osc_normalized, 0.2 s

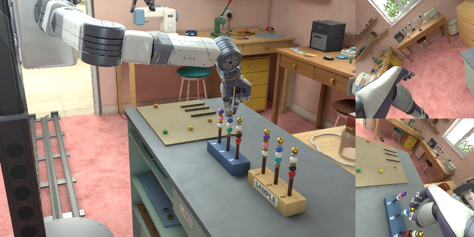R 521 -473 175, 0 0 -100, 75 67 0, 11, tips 16 33 125, 24 57 125, 7 59 126, -10 40 66, -21 39 60. L 501 375 385, 0 0 -100, -96 -29 0, 96, tips 15 12 123, 21 -106 124, 4 -106 125, -13 -107 122, -28 -104 102. Base. Camera -22 -1452 591, 33 87 -37, 93 -36 0

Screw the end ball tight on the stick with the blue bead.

[-0.004, 0.002, -0.001, 0.001, 0.001, -0.225, 0.85, 0.000, 0.000, 0.000, 0.000, -0.025, 0.001, 0.000, 0.000, 0.000, 0.000, 0.000, 0.000, 0.000, 0.000, 0.000, 0.000, 0.000, 0.000, 0.000, 0.000, 0.000, -1.00, 0.000, 0.000, 0.000, 0.000, 0.000, 0.000, 0.000, 0.000, 0.000, 0.000, 0.000, 0.000, 0.000, 0.000, 0.000, 0.000, 0.000, 0.000]
